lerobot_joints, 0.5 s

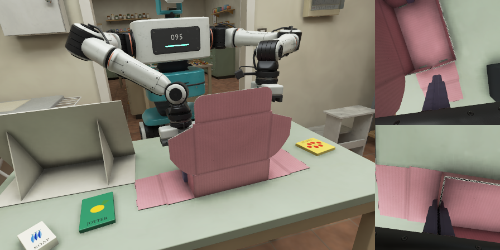R joints 96 19 -123 86 -90 56 -111, 522 -106 825, 14 -1 -99, 4 100 0, 3. L joints 84 37 -88 92 -96 82 -47, 514 161 911, 7 -8 -99, -98 20 -8, 0. Torso joints 384. Base. Camera 1078 -257 1230, -89 26 -38, 31 95 -7
{"right_j1.pos": 96.1, "right_j2.pos": 19.1, "right_j3.pos": -123.1, "right_j4.pos": 85.7, "right_j5.pos": -89.6, "right_j6.pos": 56.5, "right_j7.pos": -110.5, "right_grip.pos": 2, "left_j1.pos": 83.6, "left_j2.pos": 37.3, "left_j3.pos": -88.3, "left_j4.pos": 91.7, "left_j5.pos": -95.6, "left_j6.pos": 82.2, "left_j7.pos": -47.3, "left_grip.pos": 0, "t1.pos": 384.0, "forward.pos": 0.0, "left.pos": 0.0, "turn_left.pos": 0.0}

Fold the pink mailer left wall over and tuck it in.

{"right_j1.pos": 95.7, "right_j2.pos": 20.3, "right_j3.pos": -122.7, "right_j4.pos": 86.1, "right_j5.pos": -89.4, "right_j6.pos": 55.3, "right_j7.pos": -111.4, "right_grip.pos": 0, "left_j1.pos": 76.2, "left_j2.pos": 56.3, "left_j3.pos": -83.5, "left_j4.pos": 96.3, "left_j5.pos": -89.4, "left_j6.pos": 68.4, "left_j7.pos": -84.9, "left_grip.pos": 0, "t1.pos": 384.1, "forward.pos": 0.1, "left.pos": 0.0, "turn_left.pos": 0.0}
